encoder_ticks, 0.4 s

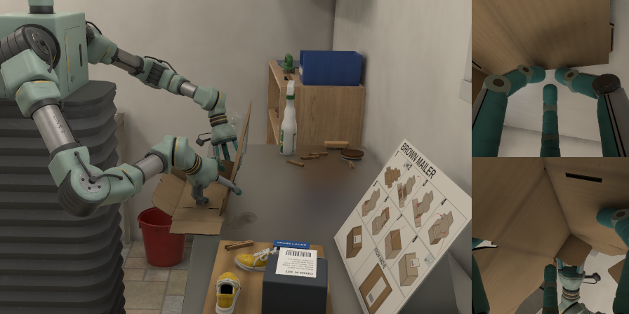R joints 30 33 -53 110 54 -56 -69, 506 -34 935, 49 62 -61, -78 63 1, 102, tips 0 -58 147, 50 35 146, -50 29 147. L joints 52 50 -71 95 87 -65 -23, 533 235 900, 27 -33 -90, -9 93 -37, 13, tips 0 14 146, 13 -7 147, -13 -8 147. Torso joints 498. Base. Camera 532 -1518 1487, 1 95 -30, 100 0 2
2385,2426,1447,3297,2663,1414,1264,102,0,-58,147,50,35,146,-50,29,147,2637,2616,1237,3126,3035,1311,1785,13,0,14,146,13,-7,147,-13,-8,147,498,0,0,2048

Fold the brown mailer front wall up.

2373,2422,1447,3288,2639,1426,1252,92,0,-52,147,46,26,147,-42,24,147,2636,2616,1237,3125,3038,1311,1783,16,0,18,148,14,-7,147,-13,-8,147,498,0,0,2048
